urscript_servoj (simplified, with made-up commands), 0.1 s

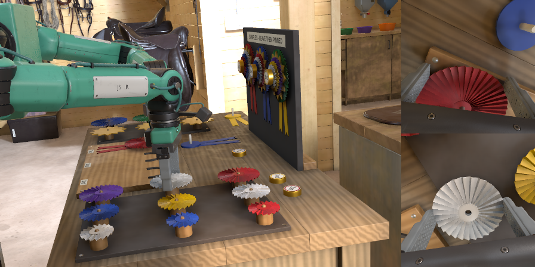R joints 63 76 -76 115 79 -82 55, 476 -424 932, 0 0 -100, -27 -96 0, 92. L joints 74 25 -91 108 -107 87 -82, 492 35 909, 0 0 -100, 26 -97 0, 103. Torso joints 686. Base. Camera 401 -1429 1281, 14 96 -24, 98 -17 -8
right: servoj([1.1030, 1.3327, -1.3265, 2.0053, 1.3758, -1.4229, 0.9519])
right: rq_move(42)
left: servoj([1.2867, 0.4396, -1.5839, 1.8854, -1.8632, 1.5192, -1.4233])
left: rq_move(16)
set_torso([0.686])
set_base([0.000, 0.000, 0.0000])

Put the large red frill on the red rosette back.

right: servoj([1.1140, 1.3389, -1.3153, 2.0137, 1.3896, -1.4415, 0.9515])
right: rq_move(53)
left: rq_move(30)
set_base([0.000, 0.000, -0.0004])
